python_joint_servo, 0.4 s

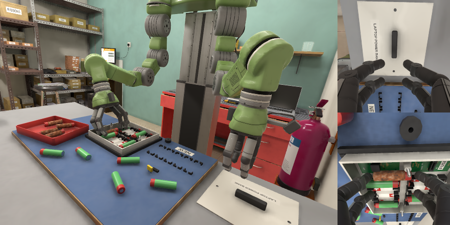R joints -9 -7 47 66 159 126 -30, 499 -32 45, 0 41 -91, -100 1 0, 74, tips 18 -45 146, 18 45 147, -18 45 147, -18 -46 147. L joints 30 1 51 62 63 -151 -148, 470 424 89, 0 0 -100, 100 -2 0, 31, tips 19 24 147, 18 -24 147, -18 -24 146, -18 24 146. Torso joints 709. Base. Camera 878 488 314, -78 -55 -28, -59 80 9
right.servo_j([-0.150, -0.114, 0.823, 1.149, 2.783, 2.207, -0.520])
right.gripper.move(0.074)
right.move_thumb(0.018, -0.045, 0.146)
right.move_index(0.018, 0.045, 0.147)
right.move_middle(-0.018, 0.045, 0.147)
right.move_ring(-0.018, -0.046, 0.147)
left.servo_j([0.526, 0.011, 0.888, 1.088, 1.093, -2.634, -2.591])
left.gripper.move(0.031)
left.move_thumb(0.019, 0.024, 0.147)
left.move_index(0.018, -0.024, 0.147)
left.move_middle(-0.018, -0.024, 0.146)
left.move_ring(-0.018, 0.024, 0.146)
torso.move(0.709)
base.move(0.000, 0.000, 0.000)

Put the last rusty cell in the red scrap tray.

right.servo_j([-0.150, -0.113, 0.821, 1.148, 2.785, 2.203, -0.519])
right.gripper.move(0.047)
right.move_thumb(0.018, -0.034, 0.146)
right.move_index(0.018, 0.033, 0.147)
right.move_middle(-0.018, 0.033, 0.147)
right.move_ring(-0.018, -0.033, 0.147)
left.servo_j([0.525, 0.013, 0.887, 1.087, 1.092, -2.633, -2.591])
left.move_thumb(0.019, 0.023, 0.146)
left.move_middle(-0.018, -0.023, 0.146)
left.move_ring(-0.018, 0.023, 0.146)
